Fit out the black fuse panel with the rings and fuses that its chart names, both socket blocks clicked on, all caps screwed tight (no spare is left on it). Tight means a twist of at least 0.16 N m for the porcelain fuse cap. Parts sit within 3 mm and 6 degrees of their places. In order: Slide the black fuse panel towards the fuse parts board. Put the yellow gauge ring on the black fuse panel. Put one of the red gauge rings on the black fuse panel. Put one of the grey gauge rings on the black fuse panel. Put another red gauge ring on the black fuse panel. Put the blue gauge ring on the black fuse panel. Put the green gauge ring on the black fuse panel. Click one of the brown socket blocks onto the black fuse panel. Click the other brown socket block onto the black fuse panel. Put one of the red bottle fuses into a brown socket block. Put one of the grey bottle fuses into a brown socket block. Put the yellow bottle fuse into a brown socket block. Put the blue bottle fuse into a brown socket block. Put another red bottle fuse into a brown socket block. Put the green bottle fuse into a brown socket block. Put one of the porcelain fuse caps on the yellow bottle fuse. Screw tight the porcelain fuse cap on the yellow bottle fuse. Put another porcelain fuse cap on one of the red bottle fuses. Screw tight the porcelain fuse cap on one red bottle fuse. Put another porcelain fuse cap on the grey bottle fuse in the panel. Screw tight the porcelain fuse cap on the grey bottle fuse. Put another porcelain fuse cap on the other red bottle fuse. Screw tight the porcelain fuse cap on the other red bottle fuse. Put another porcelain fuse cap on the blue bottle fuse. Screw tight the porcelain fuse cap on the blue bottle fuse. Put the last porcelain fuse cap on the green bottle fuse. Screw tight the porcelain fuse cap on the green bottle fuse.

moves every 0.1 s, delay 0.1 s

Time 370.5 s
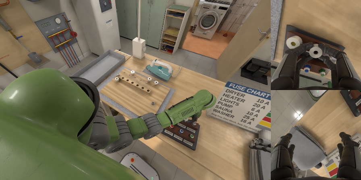C553 R649640257500600501469499595126t518426647i518574647m482574647r482426647e582602227 L587674322500600500599500485012t519513646i518486645m482486645r482513645e516622291 E537553

L498499500500559500500
L498499500500559500500
L498498500500559500500
L498498500500555500500
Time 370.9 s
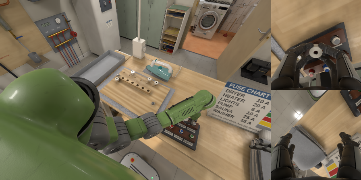C553 R649640257500600501469499595126t518426647i518574647m482574647r482426647e582602227 L587675322500600500546500411012t519514646i518486645m482486645r482513645e516621291 E537553

L498498500500536500500
L499498500500515500500
Lt500493497i500511495m500510496r500489495
Lt500495498i500509497m500508497r500491497e502514501
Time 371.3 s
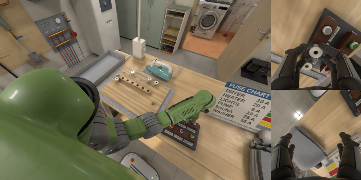C553 R649640257500600501469499595126t518426647i518574647m482574647r482426647e582602227 L587675322500600500495500400012t519514646i518486645m482486645r482513645e516619291 E537553

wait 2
L498498500m500508497r500491496
Lt499498499i500504498m500504498r500495498
Lt499505500i500496500m500496500r500504500
Lt499509501i500491501m500490501r500510501
Lt499509501i500490501m500490501r500510501
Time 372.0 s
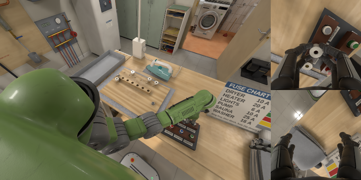C553 R649640257500600501469499595126t518426647i518574647m482574647r482426647e582602227 L587674322500600500495500400016t519516646i518484646m482485645r482515646e516619291 E537553

L498498500500496500500t500506501m500492501r500509501
L499499499500477500500t500502500i500497500m500497500r500504500
L499500499500456500500m500499500r500501500
L499500499500444500500
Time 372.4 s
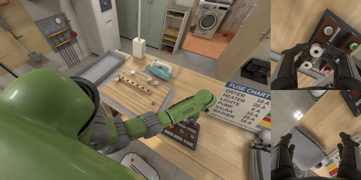C553 R650640257500600501469499595126t518426647i518574647m482574647r482426647e583602227 L587674322500600501507501400033t518525647i518475647m482475646r482525647e517619291 E537553

L498499500500441500500
L498499500500441499500
L498499500500441500500
L498500500500441500500
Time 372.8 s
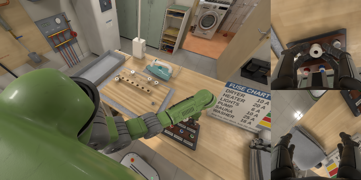C553 R649640257500600501469499595126t518426647i518574647m482574647r482426647e583602227 L587674322500600500577500437033t518524647i518475646m482475646r482525647e517621291 E537553

L499499500500441500500
L499499499500441500500
L499499500500442500500
L498500500500442500500
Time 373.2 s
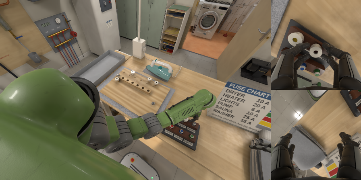C553 R650640257500600501469499595126t518426647i518574647m482574647r482426647e583602227 L587674322500600500599500515033t518524647i518475646m482475646r482525647e517623291 E537553

L498499500500441500500
L498499500500441500500
L499499500500441500500
L499499500500442501500
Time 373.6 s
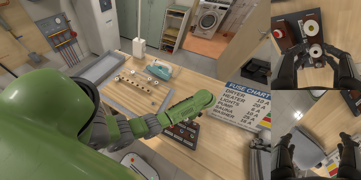C553 R649640257500600501469499595126t518426647i518574647m482574647r482426647e583602227 L587674322500600500555500583033t518524647i518475646m482475646r482525647e517624291 E537553

L499499499500441500500
L498500499500441500500
L498499499500441500500
L499498500500441500500
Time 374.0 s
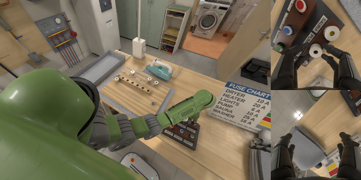C553 R649640257500600501469499595126t518426647i518574647m482574647r482426647e583602227 L587674322500600500476500597033t518524647i518475646m482475646r482525647e517626291 E537553

L499499500500441500500
L498500500500442500500
L498499500500441500500
L498499500500441500500
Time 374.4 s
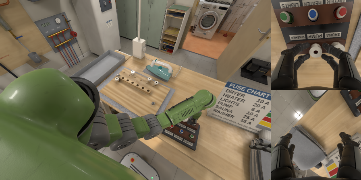C553 R649640257500600501469499595126t518426647i518574647m482574647r482426647e583602227 L587674322500600500412500548033t518524647i518475646m482475646r482525647e517626291 E537553

L499499500500442500500
L498500500500442500500
L499499500500441499500
L498499499500441499500
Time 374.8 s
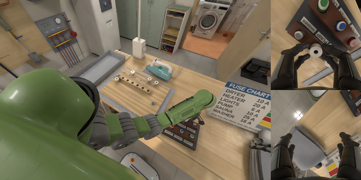C553 R649640257500600501469499595126t518426647i518574647m482574647r482426647e583602227 L587674322500600500406500467033t518524647i518475646m482475646r482525647e518627292 E537553

L498499499500445500500
L498499500500465500500
L499499500500486500500
hold
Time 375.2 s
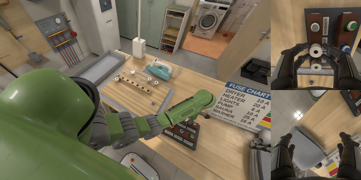C553 R649640257500600501469499595126t518426647i518574647m482574647r482426647e583602227 L587674322500600500450500413033t518524647i518475646m482475646r482525647e518627292 E537553

L499499499500500500500
hold
Lt500497500i500502500m500502500r500497500
L498500500t500495500i500508500m500508500r500491500
Lt500495500i500510500m500510500r500495500
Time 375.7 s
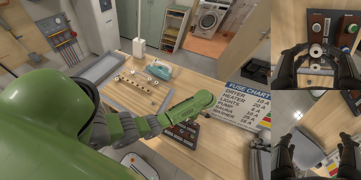C553 R649640257500600501469499595126t518426647i518574647m482574647r482426647e583602227 L587674322500600500452500412032t518524647i518476646m482476646r482524647e518627292 E537553

Lt500495500i500505500m500504500r500494500
Lt500495500i500504500m500504500r500495500
Lt500498499i500504499m500503499r500496499
Lt500495498i500509497m500508497r500492497
